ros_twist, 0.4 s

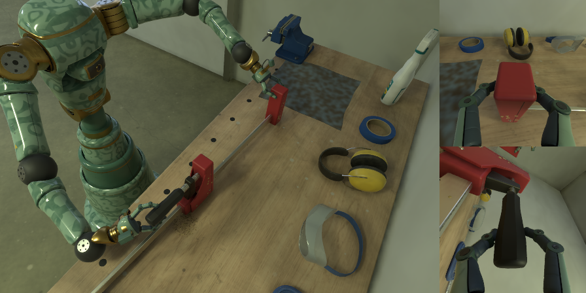R 548 -212 982, 51 83 24, -50 5 87, 27, tips 0 -21 96, 0 17 96. L 603 308 1016, 90 -10 -43, -12 -99 -1, 31, tips 0 23 96, 0 -20 96. Camera 820 -404 1614, -32 54 -78, 83 55 4

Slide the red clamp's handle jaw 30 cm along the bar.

right_twist: {linear: {x: -0.007, y: -0.053, z: 0.000}, angular: {x: 0.03, y: 0.00, z: -0.04}}
right_gripper: {position: 0.012}
right_thumb: {thumb_x: 0.000, thumb_y: 0.000, thumb_z: 0.000}
right_index: {index_x: 0.000, index_y: 0.000, index_z: 0.000}
left_twist: {linear: {x: -0.001, y: -0.001, z: 0.003}, angular: {x: 0.00, y: 0.00, z: 0.00}}
left_gripper: {position: 0.016}
left_thumb: {thumb_x: 0.000, thumb_y: 0.000, thumb_z: 0.000}
left_index: {index_x: 0.000, index_y: 0.000, index_z: 0.000}
